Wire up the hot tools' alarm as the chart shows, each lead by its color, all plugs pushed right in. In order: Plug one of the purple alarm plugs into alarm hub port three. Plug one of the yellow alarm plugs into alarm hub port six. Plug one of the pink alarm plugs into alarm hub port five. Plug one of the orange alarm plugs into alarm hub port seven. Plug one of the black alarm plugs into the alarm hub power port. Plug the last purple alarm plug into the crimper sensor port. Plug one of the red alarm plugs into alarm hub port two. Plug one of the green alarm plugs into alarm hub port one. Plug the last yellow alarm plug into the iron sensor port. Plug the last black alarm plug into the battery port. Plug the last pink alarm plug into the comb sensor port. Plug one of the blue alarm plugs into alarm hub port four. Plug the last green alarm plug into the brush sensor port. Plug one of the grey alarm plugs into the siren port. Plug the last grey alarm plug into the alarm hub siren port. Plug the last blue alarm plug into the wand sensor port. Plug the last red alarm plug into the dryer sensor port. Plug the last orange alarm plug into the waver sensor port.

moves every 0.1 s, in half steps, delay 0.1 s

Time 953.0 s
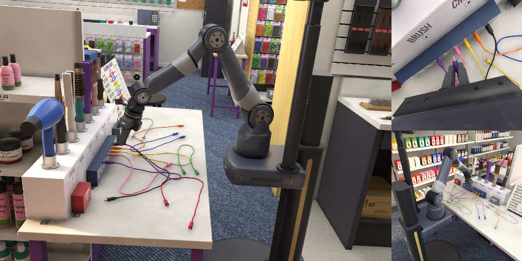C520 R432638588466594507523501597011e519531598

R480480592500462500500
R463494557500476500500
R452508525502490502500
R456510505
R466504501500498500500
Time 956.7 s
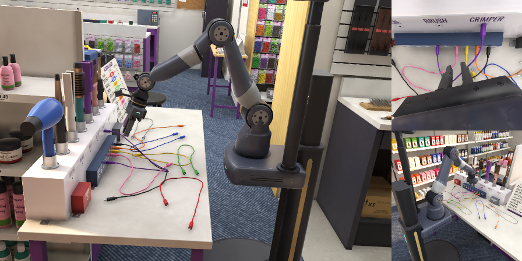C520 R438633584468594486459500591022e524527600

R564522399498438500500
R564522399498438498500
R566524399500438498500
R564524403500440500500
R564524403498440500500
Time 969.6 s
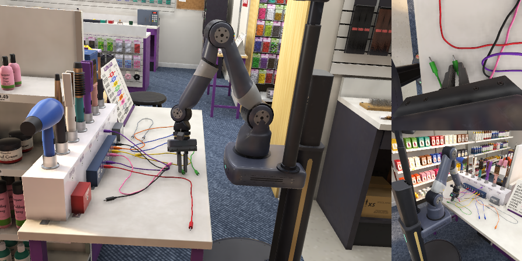C520 R495662571508594467403499475011e522529597

R489466544500502500500
R483436538500512500500
R480422516500524500500
R472440501502548500500
R462470491502572500500
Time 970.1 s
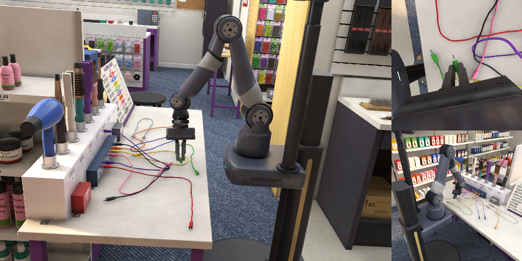C520 R491648578503594466401499488011e535522602

R454488487500582500500
R454494491498584500500
R454494493500584500500
R456494493500584500500
R460494493500576500500
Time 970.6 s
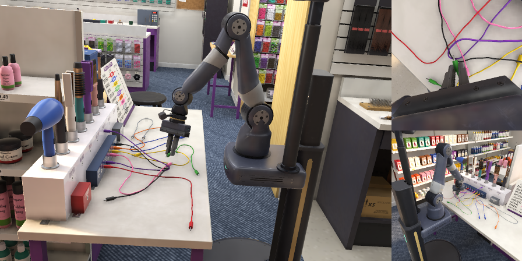C520 R479645575479594473421500561011e538521600

R466494495500568500500
R466494495498564502500
R464496493498562502500
R464498491500562500500
R449500471500554500500
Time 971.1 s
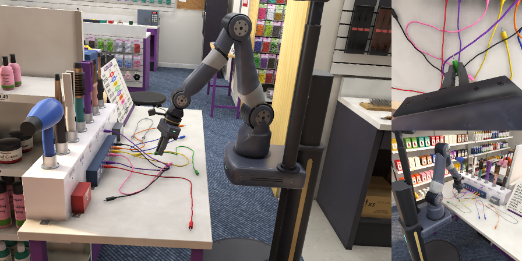C520 R468644573467594489471501596011e536522595

R423502446500546502500
R409508426500530500500
R408510420498514500500
R415518432
R421528452
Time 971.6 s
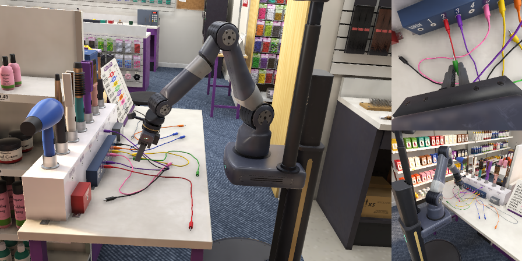C520 R445647554466594499500501600011e519533582

R430536475
R436540491
R458530501
R484512502
hold
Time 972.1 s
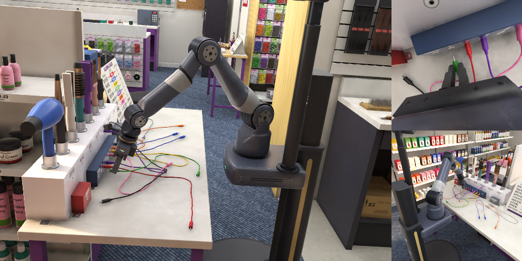C520 R431655550466594499500501600011e508544578

hold
hold
hold
hold
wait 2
R494496502
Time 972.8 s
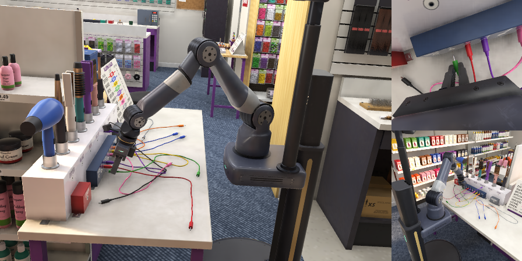C520 R431655550466594499500501600011e508544578

R484496502500500502500
R482498502
R484498502
hold
hold
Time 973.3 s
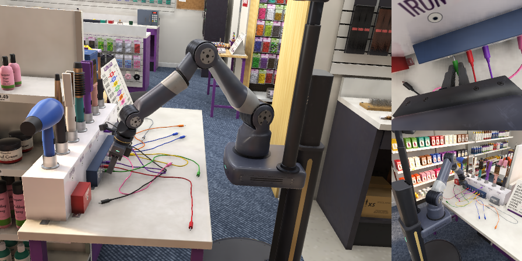C520 R427655551465594499500501600011e507546578

hold
R492498500
R484498500
R478496500
R478496500
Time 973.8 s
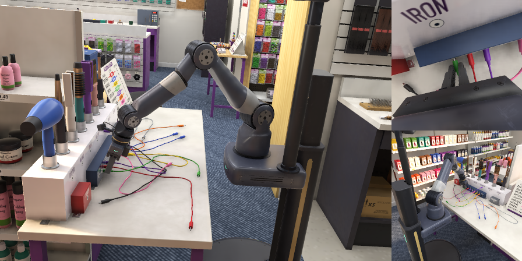C520 R425655551466594499500501600011e505547578

hold
R486498500
R490498500500500504500
hold
hold
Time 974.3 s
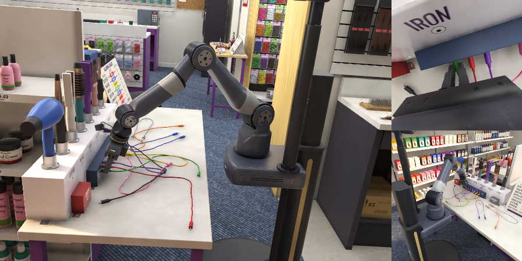C520 R424655551467594499500501600011e505548578

R494496500
R500496502498500504511
hold
R500496502500500502500
hold
hold
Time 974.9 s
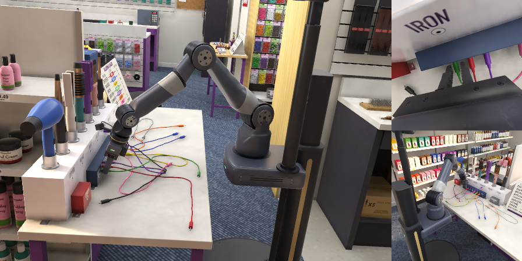C520 R424655551465594499500501600022e505547578

hold
R526472501
R550444507
R563430527500498500500
R559434551500496500500
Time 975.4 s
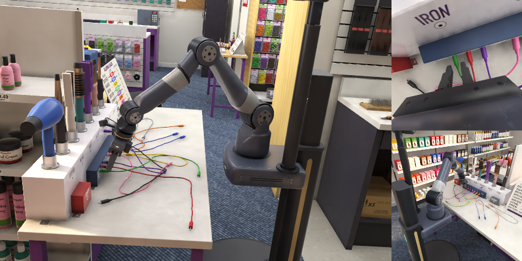C520 R431647552465594499500501600022e514538581

R540446579500492500500
R520458602500490498500
R508480606500490498500
R506498602502490500500
R506514596502490500500
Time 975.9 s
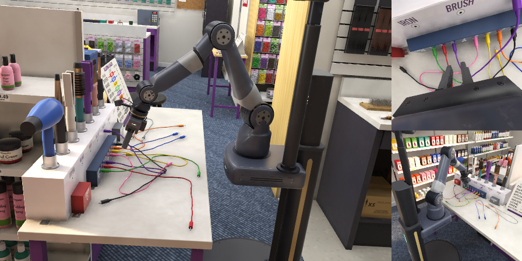C520 R438637575465594496491501600022e523528595

R506524590500492500500
R506532582500494500500
R506536578500494500500
R505540572500492500500
R505538568502492500500
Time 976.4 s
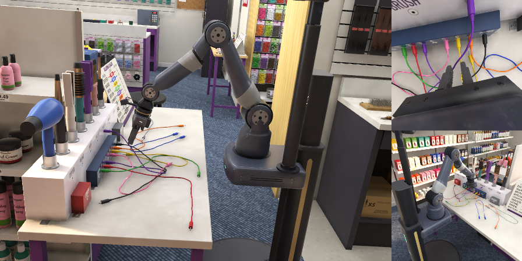C520 R439645598465594494484501599022e518530605

R505522542
hold
R502500500
hold
hold
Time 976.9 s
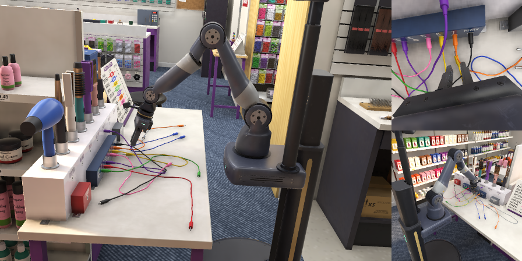C520 R440649605466594493481500598022e517532608

hold
R500498500
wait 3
R506524502498500500494
R508550504
R506556504
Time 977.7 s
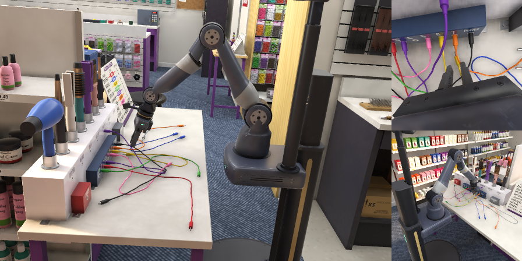C520 R440653605466594493481501598016e513534608

R498546500
R484526496
R476510496
R482504496
R490506498
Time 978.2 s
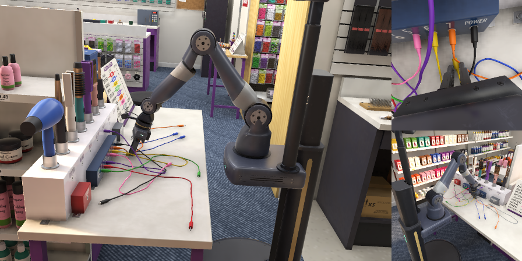C520 R437661605466594493482501598016e508539608

R496506498500500502484
hold
hold
hold
hold
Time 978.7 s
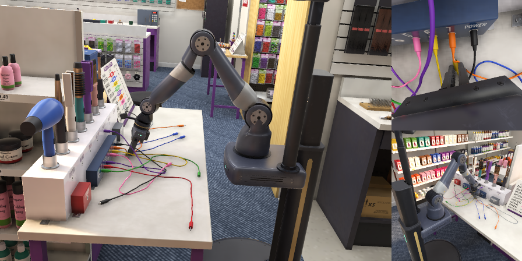C520 R436661605465594494482500598011e508539608

hold
R502480498
R506452500
R512432504500500500500
R518430506
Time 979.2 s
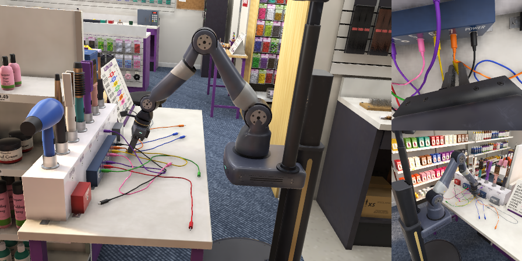C520 R437655605466594493482500598011e513534608

R514454504
R508484502
hold
hold
hold
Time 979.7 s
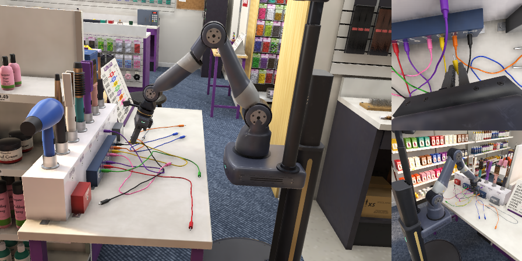C520 R439647606465594494482500598011e518531608

hold
hold
R513468466500516500500
R521442430498528500500
R514440406500526500500
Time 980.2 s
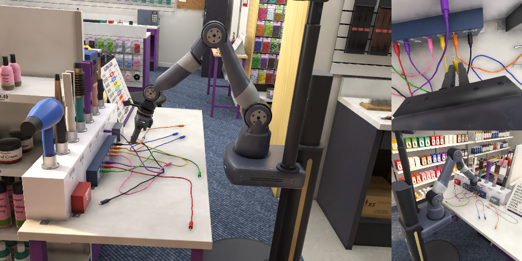C520 R441643600465594496489500599011e523527603

R496460398500516500500
R480474390498508500500
R474484390
R472488391
R470488393
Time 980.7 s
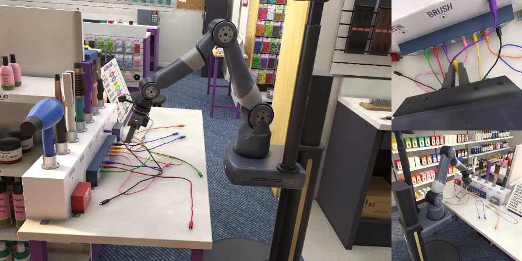C520 R438634571465594499500501600011e522529591

R458492405
R449500427
R441508457
R440510481
R462508497
